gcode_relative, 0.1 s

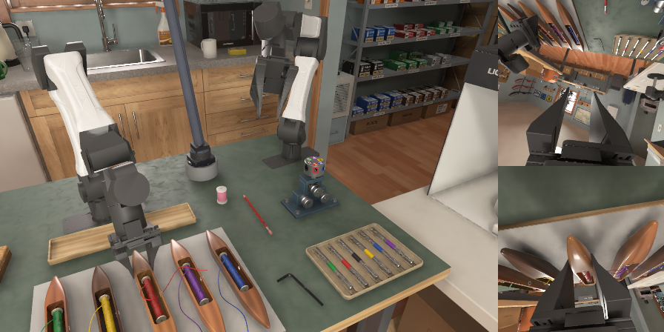R 322 -268 26, 48 0 -87, 0 100 0, 34. L 255 74 265, 71 -47 -53, 46 87 -15, 40. Camera 840 -315 546, -75 43 -51, 50 86 -1

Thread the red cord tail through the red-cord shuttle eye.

T1 G91 G1 X1.3 Y0.2 Z-0.6 A0.0 B-0.3 C0.0 S29.1
T2 G91 G1 X0.0 Y0.0 Z0.0 A0.0 B0.0 C0.0 S39.8
